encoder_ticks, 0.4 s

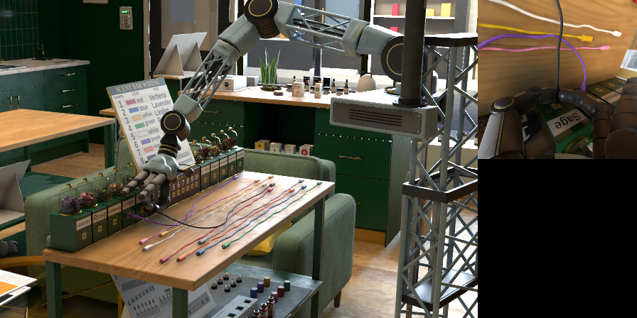R joints -8 74 37 90 -12 19 -78, 613 522 921, -14 50 -86, -26 81 52, 4, tips 0 -15 158, 30 123 158, 0 12 161, -30 124 158. Torso joints 753. Base. Camera -1015 1937 1569, 65 -73 -22, -74 -67 2
1960,2886,2465,3067,1916,2263,1165,4,0,-15,158,30,123,158,0,12,161,-30,124,158,753,0,0,2048

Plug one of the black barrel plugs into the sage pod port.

1960,2887,2465,3063,1916,2265,1165,0,0,-6,153,30,126,156,0,0,155,-30,123,158,753,0,0,2048
